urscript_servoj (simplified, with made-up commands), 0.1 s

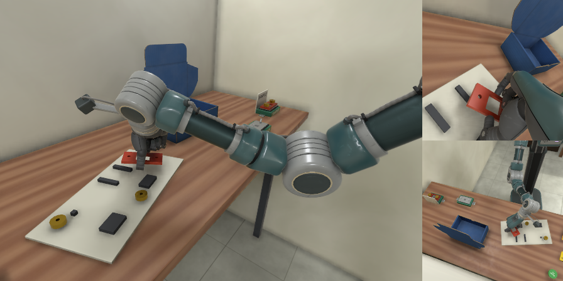R joints 38 8 -18 77 -18 -98 73, 654 -207 31, 8 4 -100, 43 -90 0, 24, tips 16 19 106, 16 74 107, 6 44 64, -10 41 57, -21 40 52. Torso joints 726. Base. Camera 346 188 345, 28 -84 -46, -94 -34 5
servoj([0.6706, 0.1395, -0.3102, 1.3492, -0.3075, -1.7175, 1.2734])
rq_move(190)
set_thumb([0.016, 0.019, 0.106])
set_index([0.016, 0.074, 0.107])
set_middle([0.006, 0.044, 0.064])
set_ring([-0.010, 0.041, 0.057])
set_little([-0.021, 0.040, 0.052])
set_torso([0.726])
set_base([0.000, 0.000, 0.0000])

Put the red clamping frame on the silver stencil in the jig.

servoj([0.6702, 0.1444, -0.3076, 1.3622, -0.3029, -1.7251, 1.2633])
rq_move(229)
set_thumb([0.016, 0.025, 0.106])
set_index([0.017, 0.068, 0.105])
set_middle([0.006, 0.045, 0.063])
set_base([0.000, 0.000, 0.0001])
